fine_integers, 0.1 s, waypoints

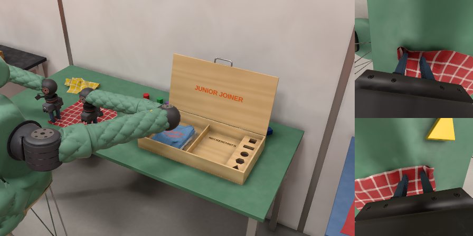R 591 55 13, -1 0 -100, -100 -8 1, 32. L 552 301 13, -1 0 -100, 100 7 -1, 32. Base. Camera -533 -1178 1172, 70 43 -56, 52 -85 0
59084,5490,1323,23043,-21299,-97,3160,55197,30077,1330,-21339,-22979,135,3208,0,0,0

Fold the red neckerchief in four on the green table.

58741,5464,991,22961,-21260,-235,3160,54913,30054,971,-21264,-22880,192,3221,-4,64,1
